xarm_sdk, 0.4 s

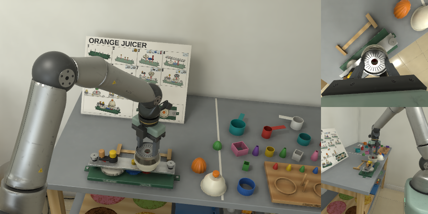R 450 -271 135, 0 0 -100, -57 -82 0, 59. Base. Camera -473 -351 990, 81 4 -59, 9 -99 5
arm.set_servo_cartesian([449.7, -270.8, 135.0, -179.9, -0.1, -35.0])
arm.set_gripper_position(453)
base.move(0.0, 0.0, 0.0)

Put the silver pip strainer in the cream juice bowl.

arm.set_servo_cartesian([448.8, -270.3, 132.9, -180.0, -3.2, -35.0])
arm.set_gripper_position(491)
